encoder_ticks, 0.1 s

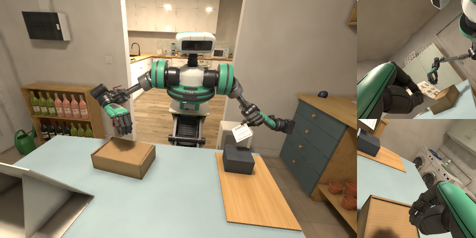R joints 27 57 -2 106 99 -70 -39, 506 -259 972, 18 29 -94, 51 79 34, 0, tips 15 43 124, 21 53 125, 5 50 125, -13 51 121, -27 53 109. L joints -5 41 27 103 142 -90 -76, 361 282 980, 13 -87 -48, -7 47 -88, 0, tips 15 -44 124, 16 -53 125, 6 -45 63, -10 -43 56, -22 -42 51. Torso joints 220. Base. Camera 1120 15 1341, -90 -7 -43, -10 99 4
2358,2697,2026,3259,3170,1248,1605,0,15,43,124,21,53,125,5,50,125,-13,51,121,-27,53,109,1995,2511,2351,3221,3669,1020,1188,0,15,-44,124,16,-53,125,6,-45,63,-10,-43,56,-22,-42,51,220,0,0,2048

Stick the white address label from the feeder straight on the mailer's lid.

2358,2697,2025,3258,3169,1249,1605,0,15,45,123,21,51,125,4,48,125,-13,51,121,-27,53,109,1995,2511,2352,3225,3673,1023,1192,1,18,-64,116,21,-33,116,6,-45,63,-11,-44,55,-21,-41,51,220,0,0,2048
